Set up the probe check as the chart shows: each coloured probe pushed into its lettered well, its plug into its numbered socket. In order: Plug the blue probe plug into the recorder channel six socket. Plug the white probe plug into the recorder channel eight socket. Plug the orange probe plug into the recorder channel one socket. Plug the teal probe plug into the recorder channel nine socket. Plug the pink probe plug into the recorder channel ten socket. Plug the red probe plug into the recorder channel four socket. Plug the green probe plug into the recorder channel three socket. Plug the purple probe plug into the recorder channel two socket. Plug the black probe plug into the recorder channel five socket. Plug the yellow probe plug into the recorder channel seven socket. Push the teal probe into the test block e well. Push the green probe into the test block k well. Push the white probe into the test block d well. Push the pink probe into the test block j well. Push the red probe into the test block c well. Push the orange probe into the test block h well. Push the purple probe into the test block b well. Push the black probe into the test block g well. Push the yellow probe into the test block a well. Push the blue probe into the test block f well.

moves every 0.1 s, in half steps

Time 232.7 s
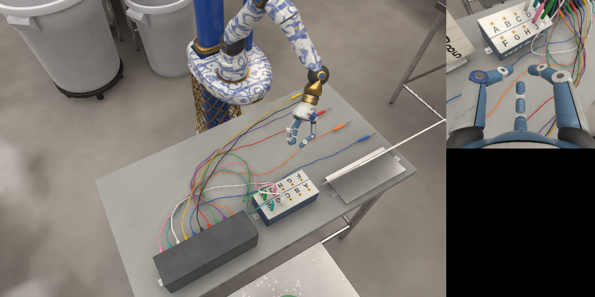C556 R555745420471572436414510550030t500477647i520512646m480511647e528652508

R570514607539524466500
R569516610537522469500
R569520610534520472500
R567524610531518474500
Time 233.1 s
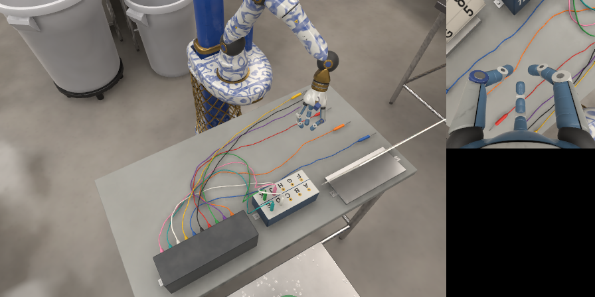C556 R572749447484591462427515567030t500477647i520512646m480511647e526650511

R568526609531518474500
R565528609531516474500
R565528606528516474500
R561528601526516476500
